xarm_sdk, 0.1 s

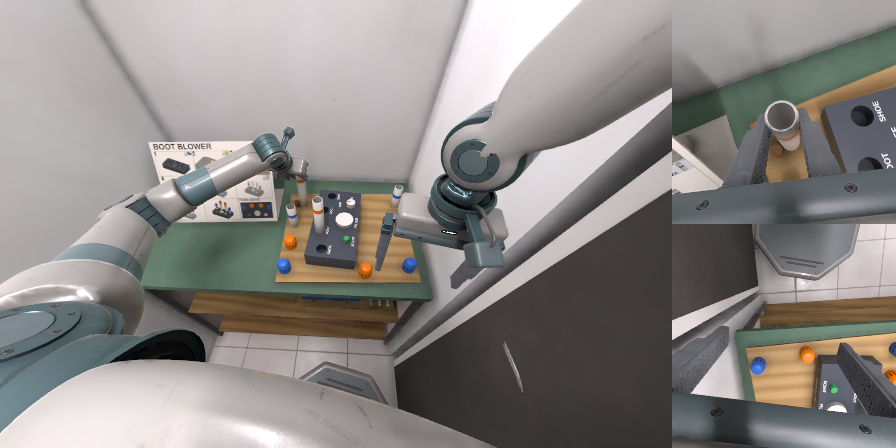R 353 -74 327, 0 0 -100, 0 100 0, 128. L 740 323 161, 60 0 -80, 0 -100 0, 32. Camera 128 22 707, 61 16 -78, 26 -97 0
right.set_servo_cartesian([353.4, -74.1, 327.5, -179.9, -0.2, -180.0])
right.set_gripper_position(850)
left.set_servo_cartesian([740.3, 323.1, 160.9, -179.9, -36.9, -0.3])
left.set_gripper_position(211)

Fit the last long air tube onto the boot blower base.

right.set_servo_cartesian([353.5, -74.2, 327.4, -180.0, -0.1, -180.0])
left.set_servo_cartesian([739.7, 322.6, 170.4, -180.0, -37.0, -0.2])
left.set_gripper_position(171)
